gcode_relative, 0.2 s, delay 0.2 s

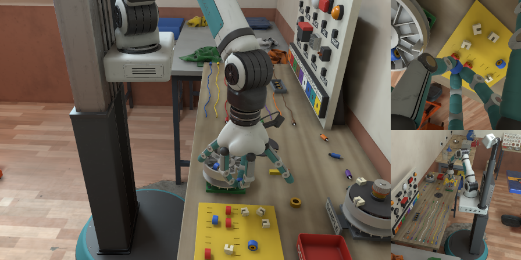R 338 -512 97, 0 -1 -100, -39 -92 1, 11, tips 0 -14 147, 102 -33 138, 8 11 147, -8 10 147, -103 -33 137. Base. Camera 235 -1089 565, 1 86 -51, 100 -1 0

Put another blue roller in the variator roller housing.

G91 G1 X-13.4 Y43.5 Z21.5 A0.1 B-0.1 C-9.0 S0.0
